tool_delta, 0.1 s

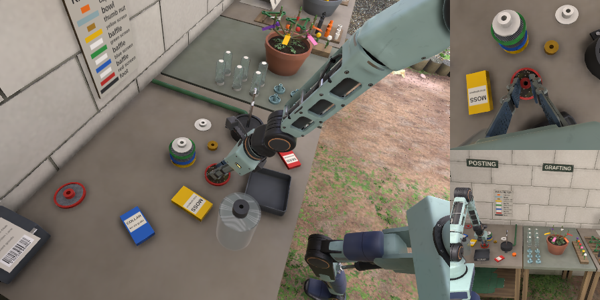R 32 634 435, -41 88 24, 51 0 86, 23. Base. Camera 666, 6 78 63, 100 -8 0

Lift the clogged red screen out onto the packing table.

R500500501500500500515 B500500500
